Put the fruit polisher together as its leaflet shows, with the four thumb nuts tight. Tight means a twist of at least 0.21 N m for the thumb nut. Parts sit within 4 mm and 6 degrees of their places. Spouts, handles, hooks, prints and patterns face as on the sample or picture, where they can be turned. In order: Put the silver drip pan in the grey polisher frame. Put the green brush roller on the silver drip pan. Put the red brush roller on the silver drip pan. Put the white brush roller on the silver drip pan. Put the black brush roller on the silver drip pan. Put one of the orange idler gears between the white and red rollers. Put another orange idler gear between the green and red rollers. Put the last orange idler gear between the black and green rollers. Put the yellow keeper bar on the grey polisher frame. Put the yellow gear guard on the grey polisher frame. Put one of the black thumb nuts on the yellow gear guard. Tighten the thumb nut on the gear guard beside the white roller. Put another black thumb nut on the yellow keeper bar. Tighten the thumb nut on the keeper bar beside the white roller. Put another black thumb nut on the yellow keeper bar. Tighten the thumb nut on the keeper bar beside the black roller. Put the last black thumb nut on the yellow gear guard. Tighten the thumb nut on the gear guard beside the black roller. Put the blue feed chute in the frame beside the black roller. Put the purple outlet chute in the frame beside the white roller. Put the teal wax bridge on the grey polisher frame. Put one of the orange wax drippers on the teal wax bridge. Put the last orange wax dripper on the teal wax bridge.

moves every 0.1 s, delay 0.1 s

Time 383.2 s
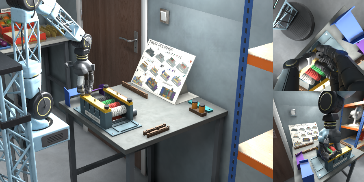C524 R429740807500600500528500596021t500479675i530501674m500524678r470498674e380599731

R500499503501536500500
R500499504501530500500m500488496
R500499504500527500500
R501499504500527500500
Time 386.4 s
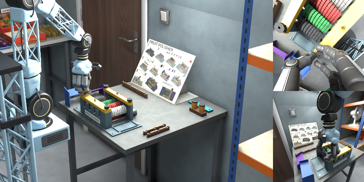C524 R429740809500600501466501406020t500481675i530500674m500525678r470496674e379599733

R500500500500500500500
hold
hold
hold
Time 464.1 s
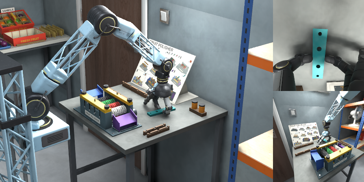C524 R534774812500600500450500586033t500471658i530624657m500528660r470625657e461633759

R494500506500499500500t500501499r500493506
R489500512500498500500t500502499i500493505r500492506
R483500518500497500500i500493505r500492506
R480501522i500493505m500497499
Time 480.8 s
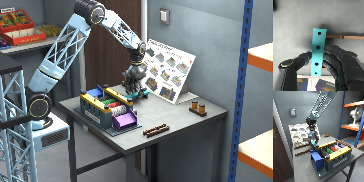C524 R499763851500600500440500580031t500468675i530524677m500523678r470522678e445626775

Rt500511497
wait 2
R500492500
R500483500
R500469500
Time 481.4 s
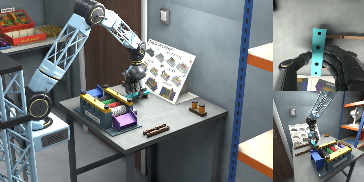C524 R499763851500600500440500580031t500468675i530525677m500523678r470522678e445626775

R500460499
R498456498
R494458494
R483467483
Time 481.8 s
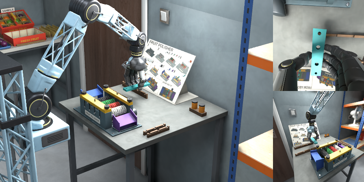C524 R499748851500600500440500580031t500468675i530525677m500523678r470522678e439621771

R472477470500499500500
R463486458
R458492453500499501500
R455495451500499501500
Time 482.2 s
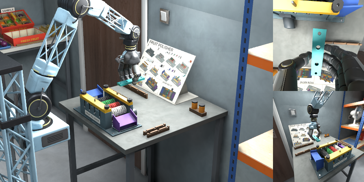C524 R489738840501600501439500579031t500468675i530525677m500523678r470522678e427612761

R453495451
R454495451499499501500
R456495452499499501500
R462496458
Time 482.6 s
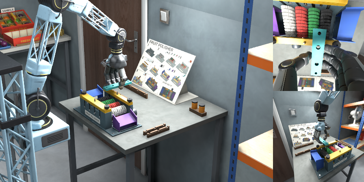C524 R471736820500600501438500579031t500468675i530525677m500523678r470522678e407603748

R468496466500499501500
R478497476
R485498483
R491499490
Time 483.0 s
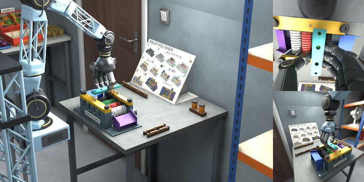C524 R458735805500600501437499578031t500468675i530525677m500523678r470522678e390599739

R495499495
R498499498
hold
hold
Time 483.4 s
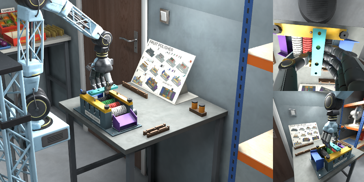C524 R455735802500600501437499578031t500468675i530525677m500523678r470522678e387599738

hold
hold
R504502495
R507504490
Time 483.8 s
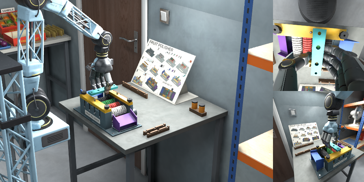C524 R455735802500600501437499578031t500468675i530525677m500523678r470522678e387599738

R509506487499499500500
R509505488
R507505492
R504504495
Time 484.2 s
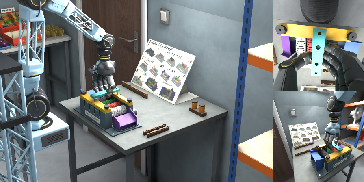C524 R459738798500600500436500577031t500468675i530525677m500523678r470522678e389599738

hold
hold
hold
R500500500
R500503500
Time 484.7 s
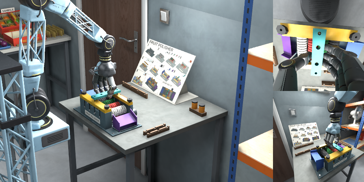C524 R459739797500600500436500577031t500468675i530525677m500523678r470522678e390599738

R500505500
R500506500
R499505500
R499505500
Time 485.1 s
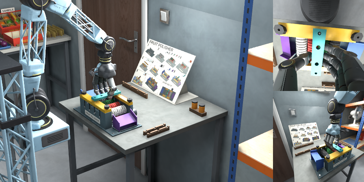C524 R459741797500600500436500577031t500468675i530525677m500523678r470522678e391599739

R500505500
R500506500
R500506500
R500505500
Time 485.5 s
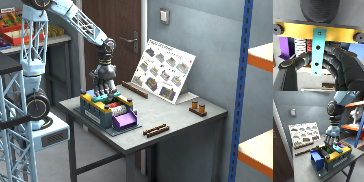C524 R459743797500600500436500577031t500469675i530524677m500523678r470522678e393599739

R500499500
hold
hold
hold
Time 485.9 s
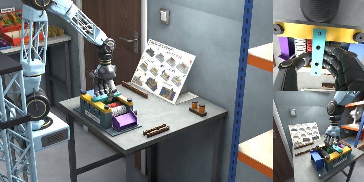C524 R459743797500600500436500577031t500469675i530525677m500523678r470522678e393599739

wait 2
R500501499
R500503499
R500504499
R500499500
hold
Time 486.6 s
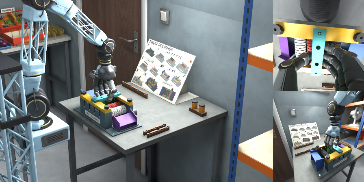C524 R459743797500600500436500577031t500469675i530525677m500523678r470522678e393599739

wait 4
R500500500t500508498m500494498r500494498
Rt500503499i500499499m500498499r500498499
Rt500499500i500501500m500501500r500501500
hold
Rt500499500i500501500m500501500r500501500
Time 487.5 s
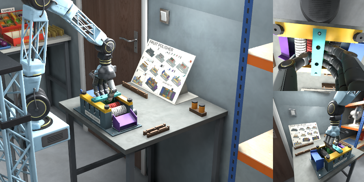C524 R459743797500600500436500577034t500467675i530525677m500524678r470523678e393599739

Ri500501500m500501500r500501500
Rt500498500i500503500m500503500r500503500
Rt500493500i500508500m500508500r500508500
Rt500489500i500511500m500513500r500514500
Rt500489500i500511500m500513500r500514500
Rt500494501
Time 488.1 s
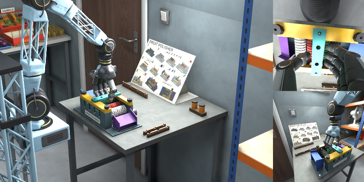C524 R459743797500600500436500577051t500460675i530535678m500534678r470534678e393599739

hold
Rt500501500i500502501
R500497500
R500493500
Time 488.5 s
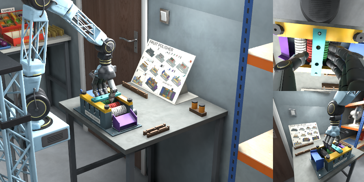C524 R459743797500600500436500577061t500456676i530540678m500540678r470540678e393599739

R500490500
R500490500
R500494500
hold
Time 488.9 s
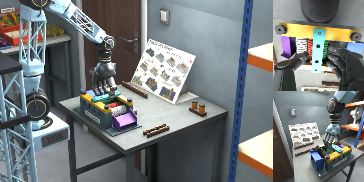C524 R459739797500600500436500577060t500457676i530541678m500540678r470540678e390599738

R500500500
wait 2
Rt500499501i500503500m500502501r500504501
Rt500488504i500523502m500513503r500523502
Rt500470505i500545499m500531504r500545499
